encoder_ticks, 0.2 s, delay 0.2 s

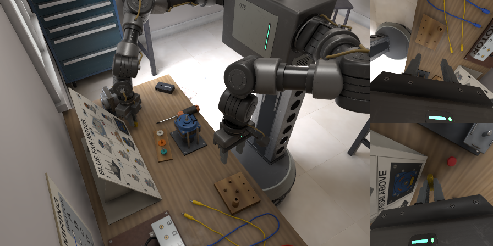R joints 97 7 -130 70 -55 19 -144, 613 -143 34, 0 0 -100, -85 -52 0, 12. L joints 122 44 -119 118 -74 17 73, 466 316 210, 0 0 -100, 100 5 0, 50. Torso joints 701. Base. Camera 819 681 895, -33 -59 -74, -85 53 -5
3153,2126,572,2849,1428,2264,407,12,3432,2550,691,3392,1207,2239,2884,50,701,0,0,2048

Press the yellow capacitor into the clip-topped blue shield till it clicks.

3257,2150,619,2908,1352,2316,477,8,3432,2549,692,3392,1207,2239,2885,50,701,0,0,2048
